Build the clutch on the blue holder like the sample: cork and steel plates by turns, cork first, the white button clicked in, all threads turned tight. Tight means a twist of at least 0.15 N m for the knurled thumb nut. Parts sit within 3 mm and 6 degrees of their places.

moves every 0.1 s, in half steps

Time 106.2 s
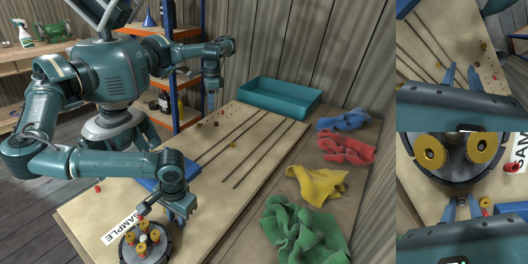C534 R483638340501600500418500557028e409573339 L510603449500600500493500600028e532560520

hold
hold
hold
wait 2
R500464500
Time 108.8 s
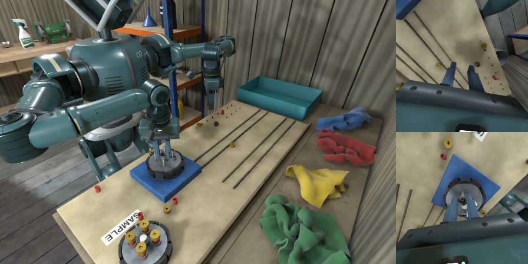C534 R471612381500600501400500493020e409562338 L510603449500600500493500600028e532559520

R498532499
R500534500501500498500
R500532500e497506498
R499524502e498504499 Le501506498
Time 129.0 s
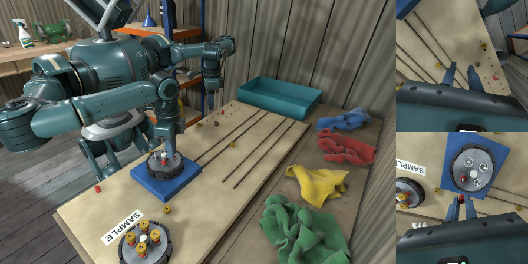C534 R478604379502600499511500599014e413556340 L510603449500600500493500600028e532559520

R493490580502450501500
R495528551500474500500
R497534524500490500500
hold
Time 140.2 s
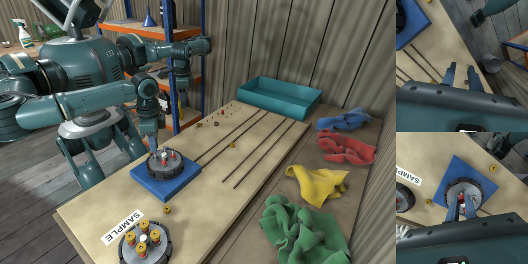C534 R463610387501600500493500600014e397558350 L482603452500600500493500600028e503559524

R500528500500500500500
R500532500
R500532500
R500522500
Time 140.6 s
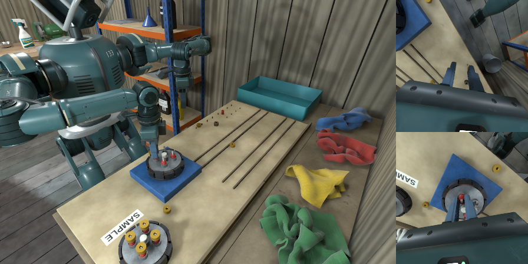C534 R463616387501600500493500600014e397561349 L482603452500600500493500600028e503559524

R500512500
R500504500
hold
hold
R500504500500500500510
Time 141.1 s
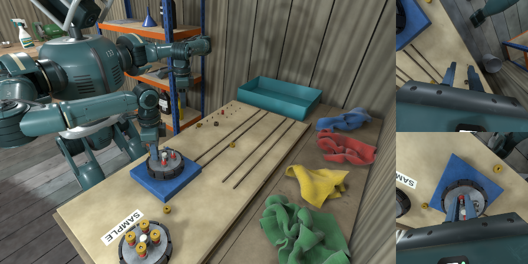C534 R463617387501600500493500600014e397561349 L482603452500600500493500600028e503559524

R500504500500500500508
hold
hold
R499478497 L515506514500510500500
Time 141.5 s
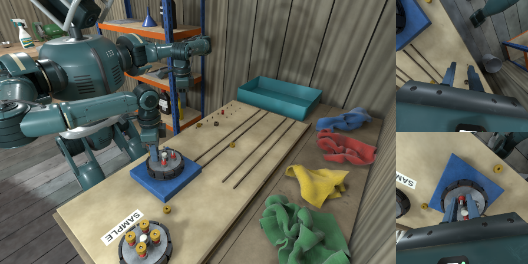C534 R463618387501600500493500600022e397562349 L482603452500600500493500600028e503559524

R499440494 L540520538500526500500
R490418475 L565534563498546499500
R476424440 L578540579498566499500
R460452408 L582542581501580498500
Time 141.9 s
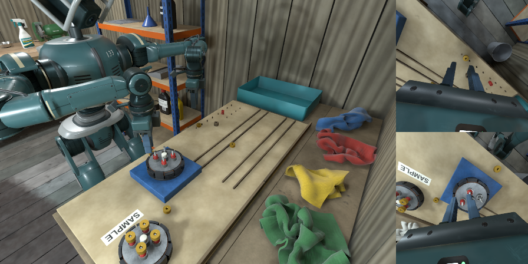C534 R459603379502600500493500600022e393555347 L496610466499600500530501595028e497562539

R451482388501500503500 L581540578501588498500
R448500381 L580540577499590497500
R448506379 L581540578499590497500
R449506380499500502500 L580542580501588498500
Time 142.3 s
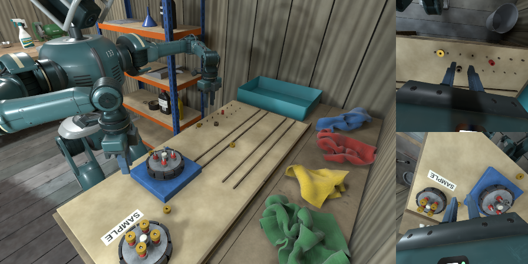C534 R449602354501600500493500600022e377556340 L512618481499600500580501560028e488564552

R449506380 L584544582501584498500
R453506389 L576544575501570498500
R460504408 L561544561501550498500
R474502439 L538534537501528498500
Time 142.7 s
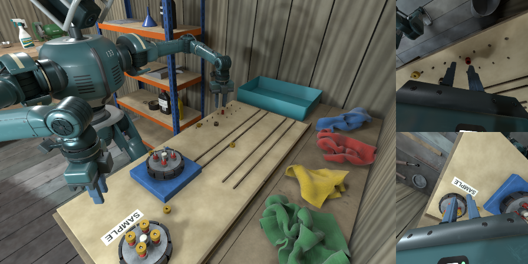C534 R440603333500600500493500600022e366558338 L526628496499600500598501520028e484564557

R487500471 L517518518501512498500
R497500493
hold
hold
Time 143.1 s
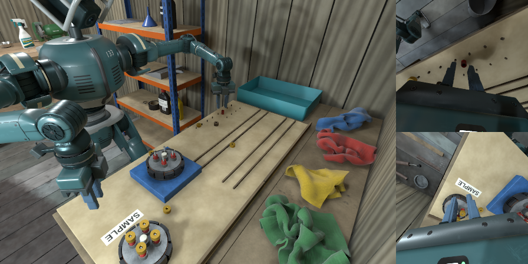C534 R439603331500600500493500600022e365558338 L527629497499600500598501517028e484564557

hold
hold
L501498498
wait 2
L501500498
hold
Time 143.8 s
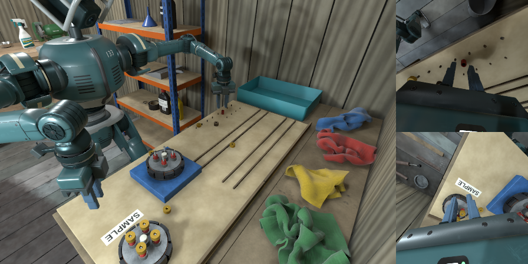C534 R439603331500600500493500600022e365558338 L528629496499600500598500518028e484564557

L500502500
L503512502
L508524502
L506530501
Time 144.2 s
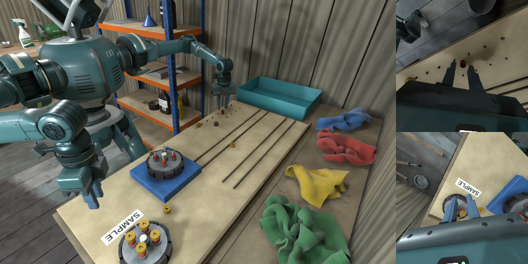C534 R439603331500600500493500600022e365558338 L528631497499600500598501518028e484564556

L503528499
L500520500
L500510500
L500504500
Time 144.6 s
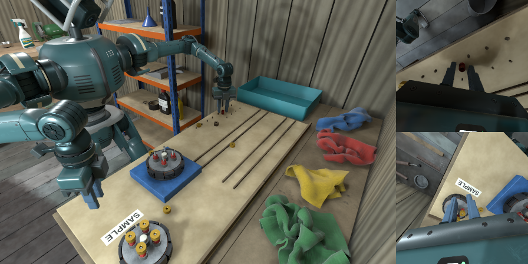C534 R439603331500600500493500600022e365558338 L529635496499600500598501518028e485565556

hold
hold
L500500500500500500472
hold
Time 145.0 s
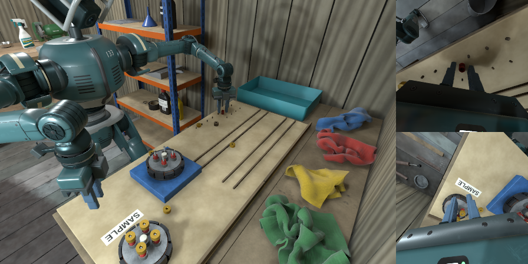C534 R439603331500600500493500600022e365558338 L529635496499600500598501518028e485565556

hold
hold
hold
hold
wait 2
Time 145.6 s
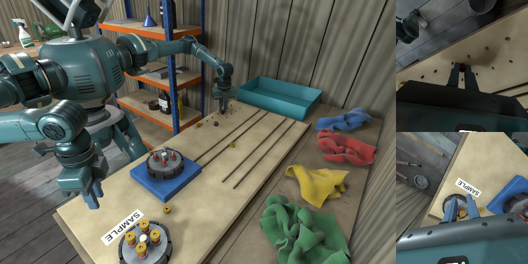C534 R439603331500600500493500600022e365558338 L529635496499600500598501518013e485565556

L500460500
L498422496
L486400477
L473406453499502502500
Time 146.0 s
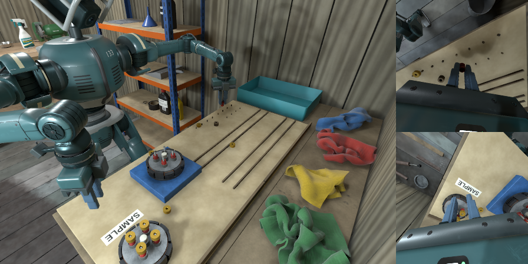C534 R439603331500600500493500600022e365558338 L527620494500600500598500518013e484564557

L455434423
Re499500502 L443464402500502500500e541496452
L435484392500502500500e548496440
L436488390499504502500e549498427
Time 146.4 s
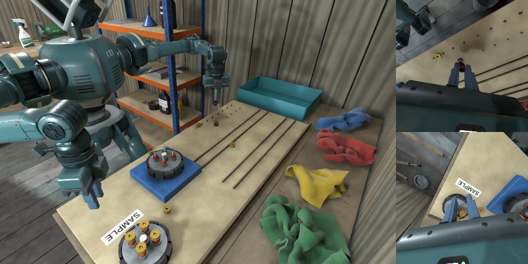C534 R439603331500600500493500600022e365558338 L515612474500600500599500516013e492563548

L435492392499504502500e551500421
L436490390499504502500e548498410
L433488391499504502500e544498402
L433488391499504502500e535496393
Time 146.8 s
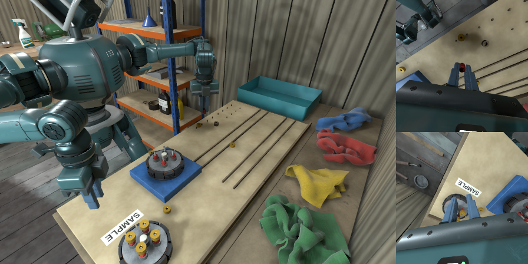C534 R439603331500600500493500600022e365558338 L502610452499600501599501513013e502563529

L435488392500504500500e529492391
L436488390500504500500
L436488390498504499500
L436488390497504501500
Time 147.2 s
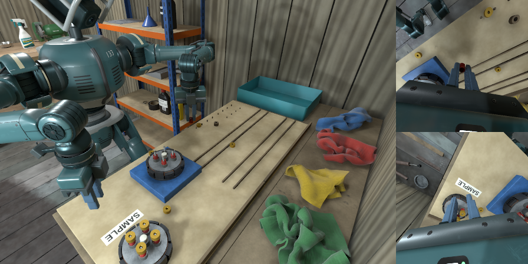C534 R439603331500600500493500600022e365558338 L490608432500600501599500511013e507561505

L437490393
L437488393499504502500e482484381
L435488392
L437490396
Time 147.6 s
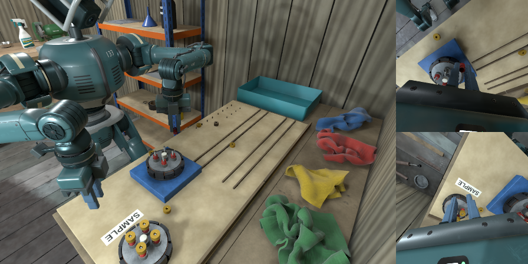C534 R439603331500600500493500600022e365558338 L475605407499600501600501508013e503559480

L448502412498502499500
L463510435
L480510467
L495504490
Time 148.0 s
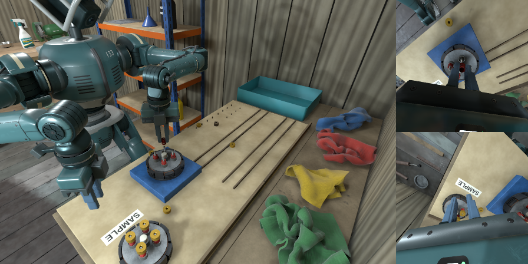C534 R439603331500600500493500600022e365558338 L468606395500600500600500507013e497559465

hold
hold
L500500500
hold
L500506500
